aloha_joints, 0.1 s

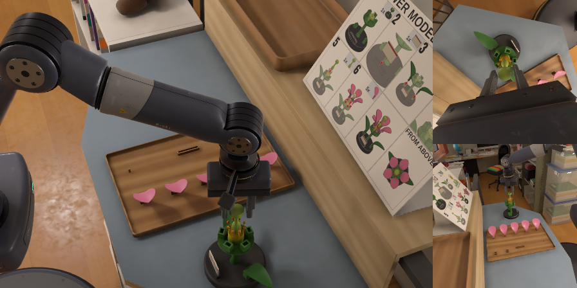R joints 15 47 61 1 73 82, 599 -140 195, 0 1 -100, -99 12 0, 36. Torso joints 523. Base. Camera 459 -800 1098, 10 68 -73, 99 -15 0
[0.259, 0.819, 1.057, 0.010, 1.269, 1.431, 0.33, 0.523, 0.000, 0.000, 0.000]

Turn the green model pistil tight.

[0.260, 0.817, 1.060, 0.010, 1.264, 0.959, 0.33, 0.523, 0.000, 0.000, 0.000]
